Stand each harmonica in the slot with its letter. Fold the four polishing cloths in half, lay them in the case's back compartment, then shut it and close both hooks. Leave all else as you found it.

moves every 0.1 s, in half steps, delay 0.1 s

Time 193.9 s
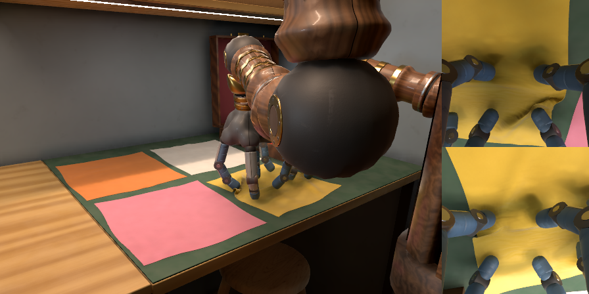C516 R547574464486598489402488513074t500453679i547500679m500547678r454500679e627515395 L523574440514598511489513402071t500544678i547500679m500453679r455500678e526514329

R500506502t500507498i491500497m500492498r510500497 L496508497t500500501i497500499m500503499r501500500
R499504504i493500498 L494508497t500497499i492500498m500507498r506500499
R499502504t500504499i495500499m500495499 L492506499t500495498i490500497m500509497r509500497
R500502502i498500500m500497500r502500500 Lm500508498r508501498
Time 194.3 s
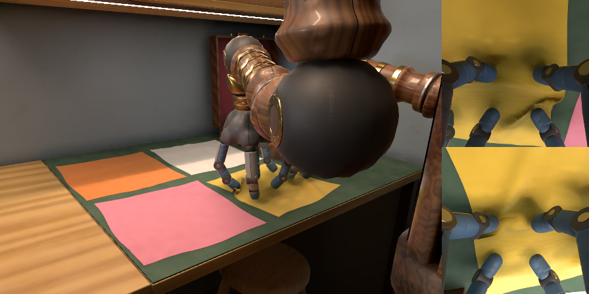C516 R547574464486598488402487513061t500459677i539500676m500540676r462500677e626515396 L522574439514598511489513401066t500542678i543500678m500457678r457499678e526514329

R500502502t500502500i498500500r502500500 L496504499t500497500
R499502504i499500500r501500500 L496504499t500498500i498500500r503500500
R501502504t500502500i499500500m500498500r502500500 L496504499t500498500i498500500m500502500
R501502504t500502500i498500500m500497500r502500500 L494506501t500498500i498500500m500502500r502500500
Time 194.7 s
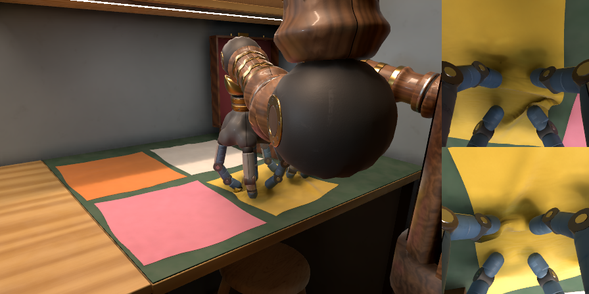C516 R547575465486598488402487513056t500462676i536500676m500537676r465500676e626515396 L522575439515598511489513401054t500538676i535500676m500465676r465500676e526514329

R499502504t500502501r503500500 Li498500500r502500500
R499504504i497500500 L494506501t500498501i498500500m500502500
R499504504t500502500m500498499r502500499 L494506501r502500500
R499504506t500502500i497500500m500497500r502500500 L494506501t500498501i498500500m500502500
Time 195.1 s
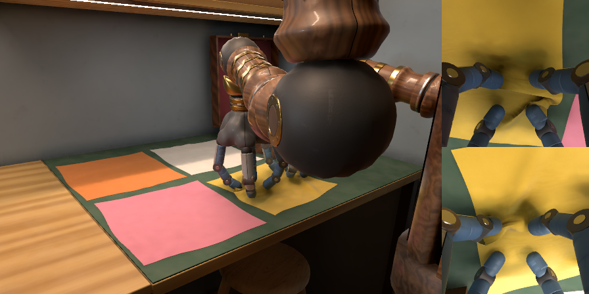C516 R548575466486598488402487513051t500464677i534500676m500535676r467500676e626515397 L521575440515598511489513401050t500536676i533500676m500466676r467500676e526514330

R499504506t500502500r502500500 L492506501i498500500m500502500r502500500
R499504506m500498500r502500500 Lt500498501i498500500m500502500r502500500
Rt500502501i498500500r502500500 L494506501t500498500i498500499m500502499r503500499
R499504504m500498500r502500500 L492506501i498500499m500502499
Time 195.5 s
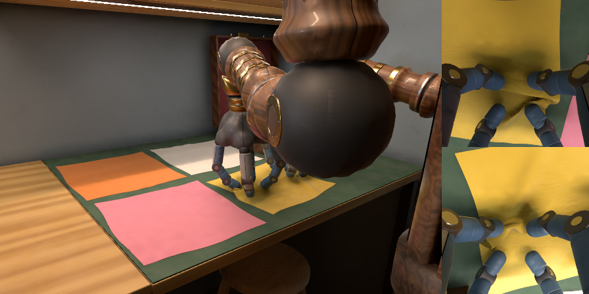C516 R548575467486598488402487513045t500467676i531500676m500532676r469500676e626516397 L520575440515598511489512401045t500533676i531500676m500469676r469500676e525514330

R499504506i498500500 Lt500498500i497500500m500502500r502500500
R497504506t500501500i498500499m500497499r503500499 L494506501i498500500
R497504506t500501500i497500499 L494506501r501500500
R499504506 L492506501t500499501i499500500m500502500r502500500
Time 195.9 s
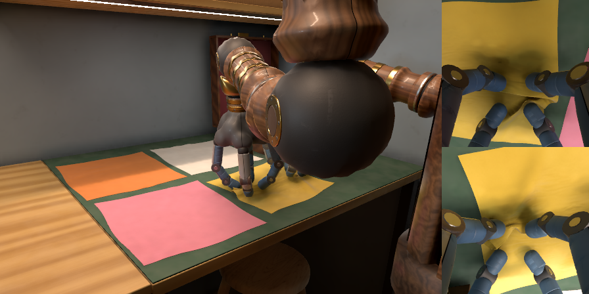C516 R548575467486598488402488513041t500469676i530500676m500530676r471500676e625516398 L519575440515598511489513401040t500530676i528500676m500471676r471500676e525514330

R499504504m500499500 L492506501i498500500
R499504504t500500501r501500500 L494506501m500502500r502500500
Rm500499500 L494508501t500500501i498500500m500502500
Rt500500501 Lt500500501r502500500
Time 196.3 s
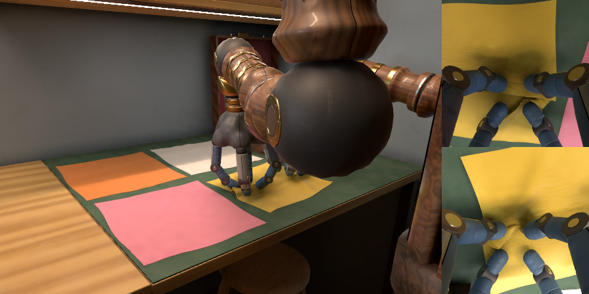C516 R548575468486598488402487513038t500472675i527500675m500529675r473500675e625516398 L518575440515598511489513401036t500528676i527500676m500472676r473500676e525514330

Ri499500500m500499500r501500500 Lt500500501i498500500m500502500
Rt500500501m500499500 L496506501t500500501
Rr501500500 Lr502500500
Ri499500500m500499500r501500500 Lt500499501i499500500m500502500
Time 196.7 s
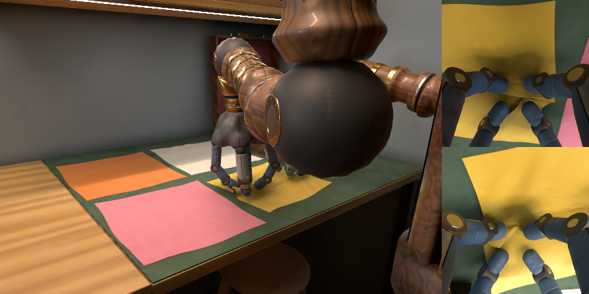C516 R548575468486598488402487513035t500473676i526500675m500527675r474500675e625516398 L518575440515598511489512401032t500527676i525500676m500475676r476500676e525514330

R498504502t500500501m500499500r501500500 L496506501i499500500
R497504504i499500500r501500500 L494506501i498500500
R499504506i499500500m500499500r501500500 L493508503t500499500m500502499r502500499
Rt500500501m500499500r501500500 L493506503i498500499
R499504504t500500501i498500500r501500500 L492506501
R499506506m500499500r501500500 L494506501t500500501
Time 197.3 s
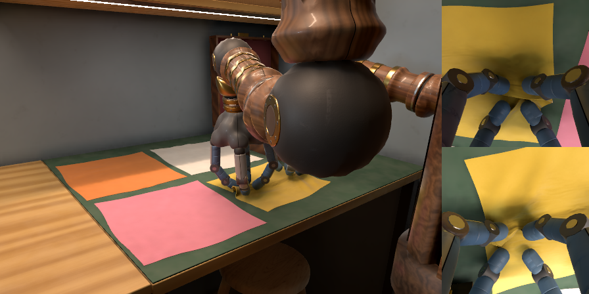C516 R548575469486598488402487513033t500474676i525500675m500526675r475500675e625516399 L517576440515598511489513401028t500525675i523500676m500477675r477500675e525514331

R499504506t500500501m500498500r502500500 L494506501
R499504504 L492506501
R499504504i499500500 L492506501
R499506506t500499501i498500500m500499500r501500500 L492506501i499500500r501500500
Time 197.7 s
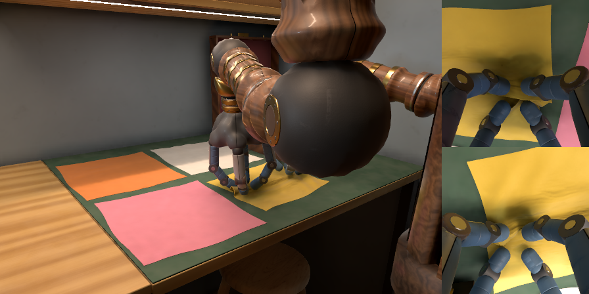C516 R548575470486598488402487513029t500476675i524500675m500525675r477500675e624516399 L517576440515598511489513401026t500523675i523500675m500477675r477500675e525514331

R499506506t500499501m500499500r501500500 L492506501m500501500
R499506506t500499501 L492506501t500502502
R499506506m500499500r501500500 L492506501i499500500
R499506506i499500500m500499500 L492506499t500502502
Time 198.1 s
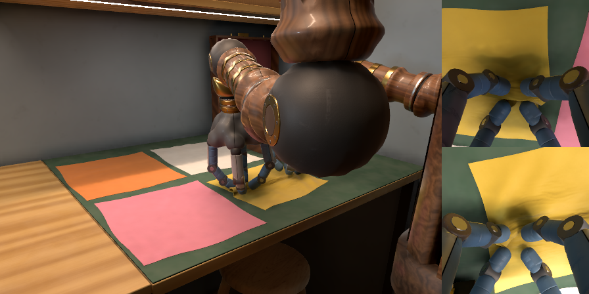C516 R548576471486598488402487513026t500478675i523500675m500524675r478500675e624516400 L516576441515598511489513401024t500522674i522500675m500478675r479500675e525514331

R499506508t500499502 L492506501i499500500m500501500r501500500
R501506508m500499500 L492506501
Ri498499499r501500500 L492506501t500502502i499500500
R499506506m500499499 Lm500501500
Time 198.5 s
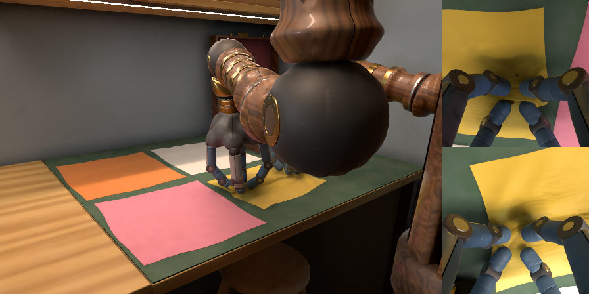C516 R548576472486598488402487513024t500479675i523501676m500523675r479500675e624516400 L515576441515598511489513401022t500520674i521500675m500479675r479500675e525514331

R499504506t500498501 L492506499i499500500
Rt500498502i498499500m500499500 Lm500501500r501501500
Lt500503502i499500500m500501500
L496506499
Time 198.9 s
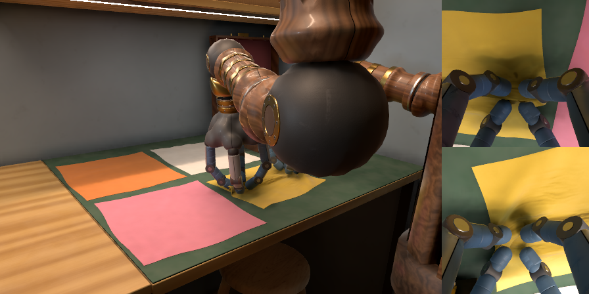C516 R548576472486598488402487513022t500480675i521500675m500522675r480500675e623516400 L514576441515598511489513401020t500519674i520500675m500480675r480499675e525514331

Rt500499501i499500500m500499500r501500500 Li499500500m500501500
Ri499500500 Lt500502502
Rm500499500
Rm500499500r501500500 L496508499
Li499500500m500501500r501501500
Ri499500500
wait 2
Rt500501501i497499499m500497499r503500499 Lt500500501i497500498m500503498r503501499
R499502504t500502500i495499498m500495498r505500498 L496506501t500499501i495500498m500504498r505501498
L496504501m500504498
Rt500502499i496500498m500496498r504500498 Lm500503499r504501499
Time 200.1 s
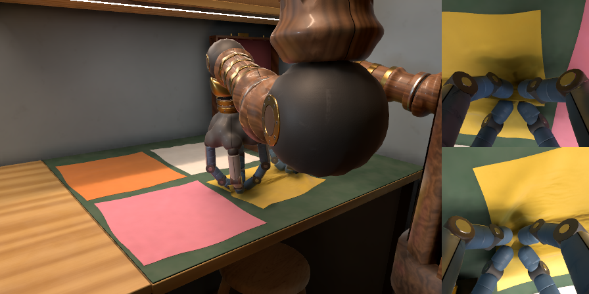C516 R548576472486598488402487513017t500482675i517500674m500518674r484500674e623516400 L514576441515598511489513401015t500518674i516500674m500483674r483499674e525514331

Rt500502500 L498504500t500499500i498500499m500503499r503501499
hold
R500500498m500499500 L498502498
Ri499500500r502500500 Li498500500
Rt500501500m500499500
